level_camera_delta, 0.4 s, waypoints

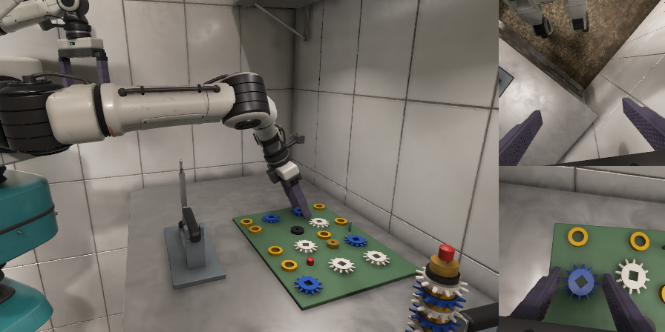R 151 395 868, 40 91 12, 29 0 -96, 67. L -473 72 937, 0 100 0, -92 0 39, 128. Base. Camera 1272, 0 29 96, 100 1 0

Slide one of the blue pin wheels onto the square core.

R500500500500500500485 L500500500 B500500500
